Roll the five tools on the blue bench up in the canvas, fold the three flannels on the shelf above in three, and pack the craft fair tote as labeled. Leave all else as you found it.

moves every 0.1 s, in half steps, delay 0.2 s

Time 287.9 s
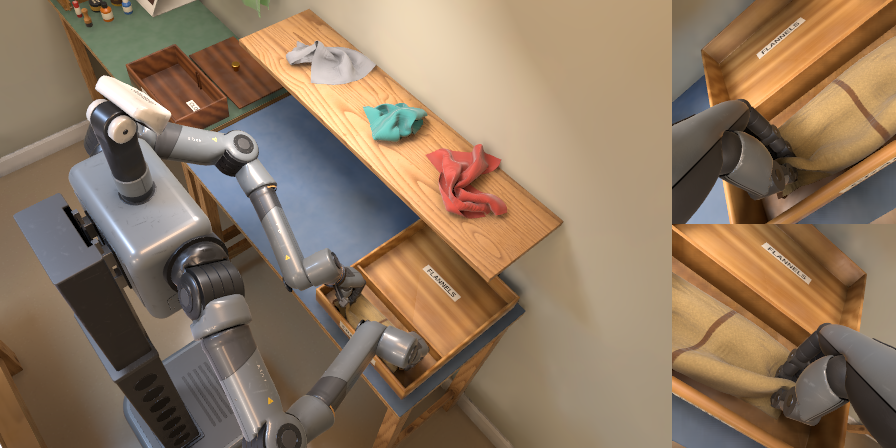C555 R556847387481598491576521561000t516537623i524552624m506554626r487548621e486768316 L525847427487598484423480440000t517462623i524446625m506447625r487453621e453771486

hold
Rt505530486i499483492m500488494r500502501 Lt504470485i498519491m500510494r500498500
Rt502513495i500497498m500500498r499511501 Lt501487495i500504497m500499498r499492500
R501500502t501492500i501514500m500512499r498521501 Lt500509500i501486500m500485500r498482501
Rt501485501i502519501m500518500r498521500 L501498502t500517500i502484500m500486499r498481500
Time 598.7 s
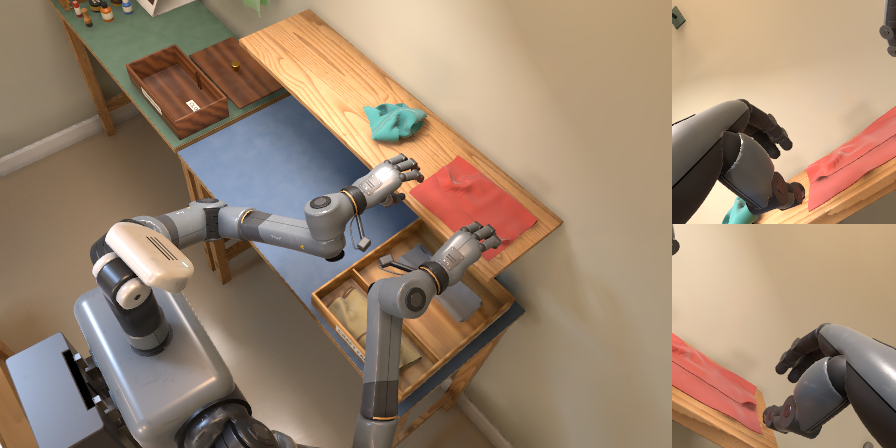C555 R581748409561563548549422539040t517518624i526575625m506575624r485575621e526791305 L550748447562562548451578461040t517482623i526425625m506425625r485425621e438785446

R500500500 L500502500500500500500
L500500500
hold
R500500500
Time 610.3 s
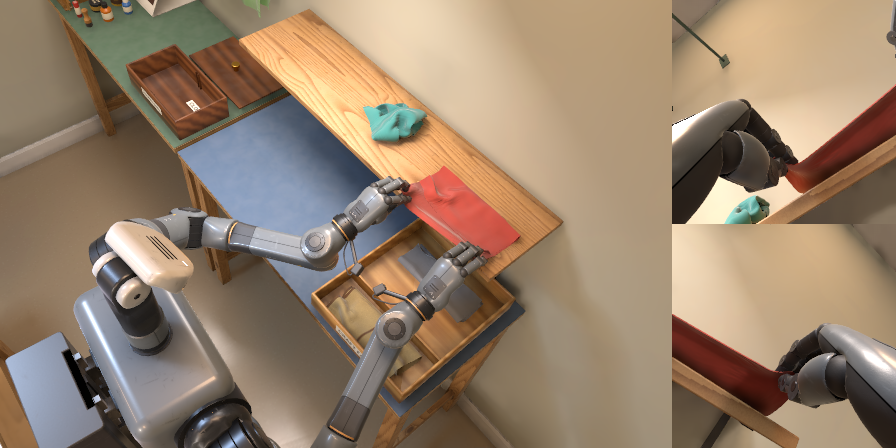C555 R581757407573533559525405520000t517558618i525567624m506569624r486564620e504807305 L550756447577533555474595481000t512450620i524451624m506435623r487446621e427792444

R488452491493496508500r500501500 L488450494496500508500
R487452490493498508500r500503501 L488450494496500508500
R486450488493498508500e546466488 L484450489495500506500m500502499
R485450486493500508500r500499500e544464492 L480450487493500508500
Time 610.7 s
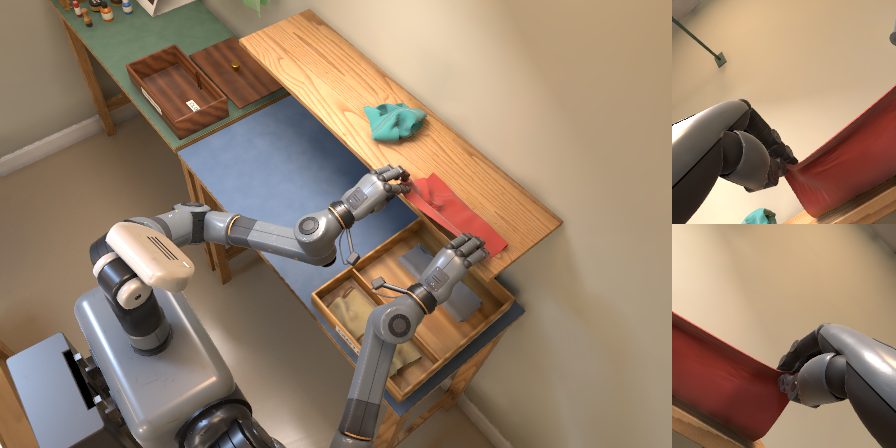C555 R579747406570539560530408525000t517558618i525567624m506569624r486562620e514801301 L548746446575539553468592478000t512450619i524451624m506435623r487446621e429789446

R482448483493500508500r500499499e542464496 L479450486494500509500
R478448481494500509500e538466501 L479448486494500509500
R478446481493500510500 L479448486493498510500
R480446483492502509500i499485495r500499500 L478448484493498510500
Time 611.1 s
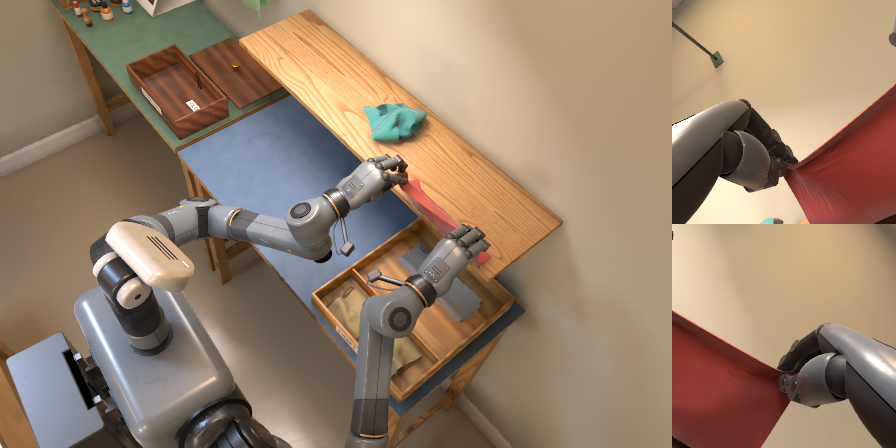C555 R575737403567546558534411530000t517558618i525567624m506569624r486563620e524794299 L545736443573545551463589474000t512449619i524451624m506435622r487446621e434785448

R478450481492502509500m500493498r500498500 L477450483493500510500e533470507
R475458481493500510500 L475458484493500510500
R475470481491500512500r500501500 L474472482493498510500
R475486481490500510500r500503501 L474488482492500513500
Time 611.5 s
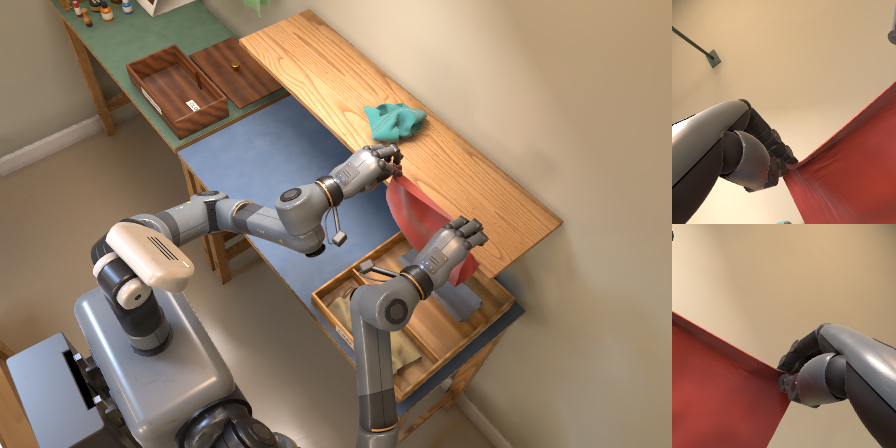C555 R570726399563555555541416536000t517558618i525567624m506569624r486562620e532785302 L539724438569555548455584469000t512449619i524451624m506435622r487446621e443778449

R477500480490500510500 L477500483492500513500
R477508480491502512500r500499500 L478508484493500510500
R482520483494502509500r500499500 L482520486493500508500
R486532488495500506500 L484532489495498506500
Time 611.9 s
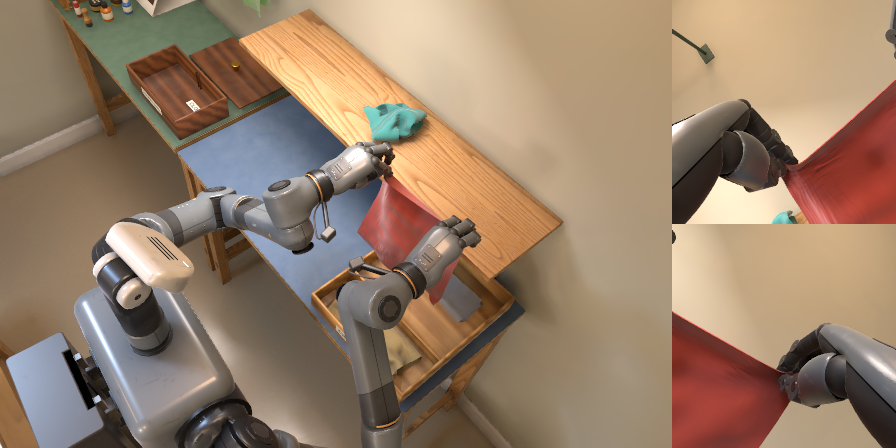C555 R564724395558563551548423542000t517558618i525567624m506568624r486564621e534782304 L534722434564563544448578464000t512449619i524451624m506434622r487446621e447777448

R491546492r500501500 L488548494
R496556495r500502500 L492558496500500503500
R499564496r500501500e467532460 L496562498e456528501
R498564497r500499500e466530458 L497562500
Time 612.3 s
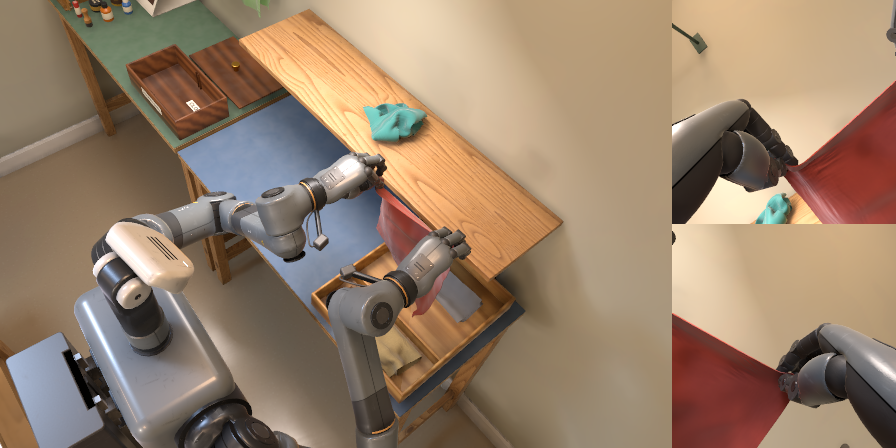C555 R561730392556567549551426544000t517558618i525567624m506568624r486563621e532785301 L531729432561566543446575461000t512449619i524451624m506434622r487446621e444780447

R498566497r500497499 L496564498
R499566498r500498499 L496564498
R500568497r500501500 L496566498
R499570496r500501500 L497568500
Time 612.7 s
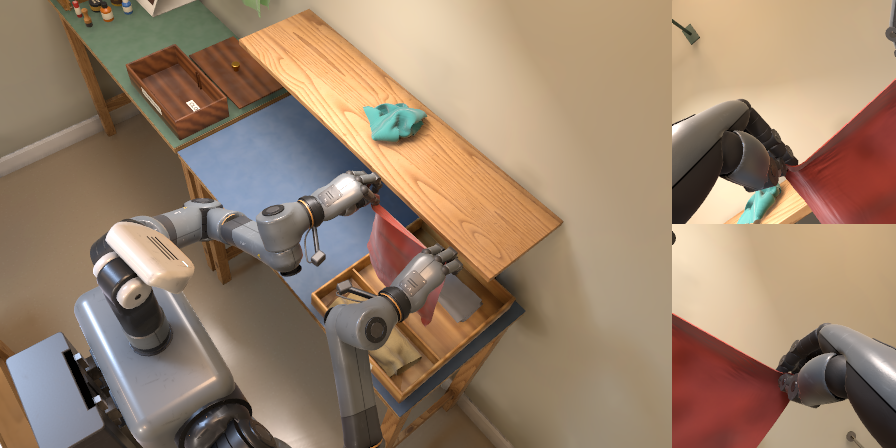C555 R561743392556567548551426544000t517558618i525567624m506568624r486563620e525792293 L530742432561567543445574462000t512449619i524451624m506434622r487446621e435786446

R498562497 L497560500
R498550497r500498500 L497548500e465512497
R499534498 L497532500e477504500
R502518499r500499500 L500518500
